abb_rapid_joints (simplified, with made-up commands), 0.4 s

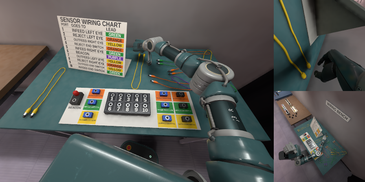R joints 84 0 -93 50 94 -24 -71, 740 217 52, 76 13 -63, -17 99 0, 11, tips 15 28 124, 15 64 125, 6 44 75, -10 40 66, -21 39 59. Torso joints 619. Base. Head 19 56. Camera 121 22 467, 52 18 -83, 33 -94 0
MoveAbsJ [84.1,-0.3,-93.0,50.3,93.5,-24.2,-71.1], v10, fine, tool0;
g_MoveTo 10.7;
Set_thumb [14.8,28.4,124.4];
Set_index [15.2,64.5,125.4];
Set_middle [6.1,43.7,74.5];
Set_ring [-9.9,39.9,66.1];
Set_little [-21.5,39.2,59.4];
Set_torso [618.7];
Set_base [0.0,0.0,0.0];
Set_head [19.1,56.4];

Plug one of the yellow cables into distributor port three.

MoveAbsJ [79.5,0.5,-90.7,49.8,95.4,-21.2,-76.0], v80, fine, tool0;
g_MoveTo 11.3;
Set_thumb [14.8,28.0,124.8];
Set_index [15.0,65.4,125.6];
Set_middle [6.1,43.6,74.5];
Set_ring [-9.9,40.0,66.3];
Set_little [-21.3,39.2,59.5];
